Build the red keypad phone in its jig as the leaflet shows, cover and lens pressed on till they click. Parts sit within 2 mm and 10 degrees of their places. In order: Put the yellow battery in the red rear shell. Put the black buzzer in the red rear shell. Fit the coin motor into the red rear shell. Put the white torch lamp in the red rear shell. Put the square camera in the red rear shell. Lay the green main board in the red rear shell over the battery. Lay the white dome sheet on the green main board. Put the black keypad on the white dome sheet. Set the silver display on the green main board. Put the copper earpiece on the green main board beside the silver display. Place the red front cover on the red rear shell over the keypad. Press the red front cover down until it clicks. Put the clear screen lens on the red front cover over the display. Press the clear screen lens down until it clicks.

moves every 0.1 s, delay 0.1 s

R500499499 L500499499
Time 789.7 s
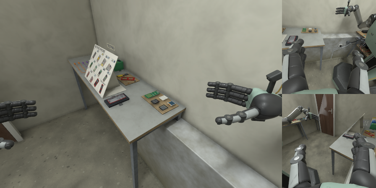C534 R555563326405516525525499597126t500425645i523574647m500574647r477574647e635598246 L413570312591527530533492406126t500576645i523426647m500426647r477426647e355577217 E490534

R500498499 L500498499
R500495499e500495500 L500495499e500495500
R501491499e500490500 L500491499e500491500
R501486499e500486500 L500486498e500486500
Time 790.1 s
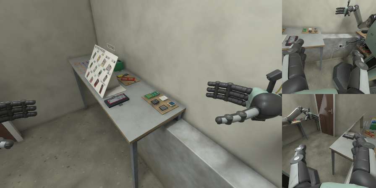C534 R555563326405516525525499597126t500425645i523574647m500574647r477574647e635598246 L413570312591527530533492406126t500576645i523426647m500426647r477426647e355578217 E490534

R500482499e500482500 L501482498e500482500
R500479499e500479500 L501478499e500478500
R500476499e501477501 L500475499e499476500
R501473499e501477503 L500473499e499476501
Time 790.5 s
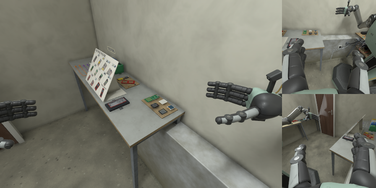C534 R555563326405516525526499597126t500425645i523574647m500574647r477574647e635599246 L413569312591527530533492406126t500576645i523426647m500426647r477426647e355579217 E490534

R501476499e500479502 L500476499e500478501
R500477499e500478500 L500478499e500478500
R500478498e500478500 L500479499e500479499
R500478498e500479500 L500478498e500478500
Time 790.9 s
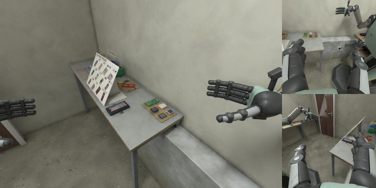C534 R555561326405516525526499597126t500425645i523574647m500574647r477574647e636598246 L413568312591527530533492406126t500576645i523426647m500426647r477426647e355578217 E490534

R500478499e500479500 L501478498e500478500
R500479499e500479500 L501480499e500479500
R500479499e500478500 L500479499e500478500
R500478499e500478500 L500477499e500478500
